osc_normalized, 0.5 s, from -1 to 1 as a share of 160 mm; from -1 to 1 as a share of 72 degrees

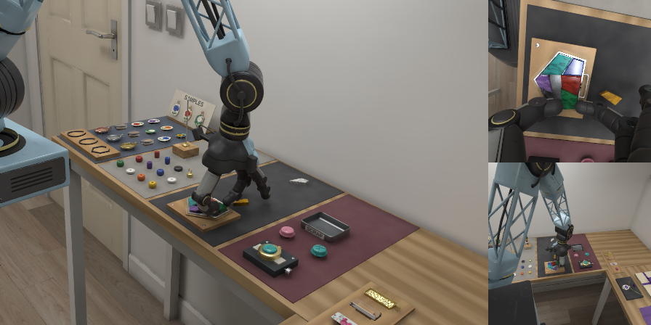R 395 -331 24, 3 13 -99, 100 -4 3, 17, tips 0 -22 158, 30 116 164, 0 18 160, -30 116 164. Base. Camera -342 -931 539, 74 55 -39, 63 -77 9

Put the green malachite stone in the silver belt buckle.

[0.006, -0.009, -0.021, -0.009, 0.001, -0.007, 0.97, 0.000, 0.000, 0.000, 0.000, 0.000, 0.000, 0.000, 0.000, 0.000, 0.000, 0.000, 0.000, 0.000, 0.000, 0.000]
